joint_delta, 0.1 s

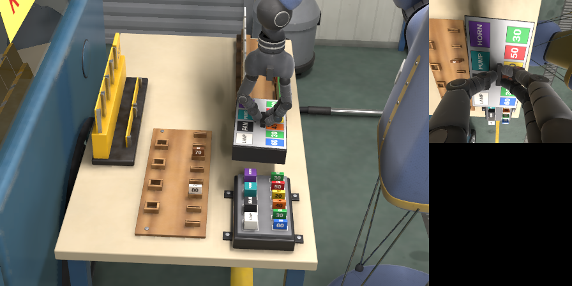R joints 137 9 -107 128 -54 31 26, 465 110 150, 1 0 -100, -99 -11 -1, 5, tips 0 -18 176, 15 10 177, -15 10 178. Torso joints 506. Camera 388 1488 1067, 11 -80 -59, -99 -16 3

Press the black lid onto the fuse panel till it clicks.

R496448521461505508521495t500532482i500474487m500475486 T499
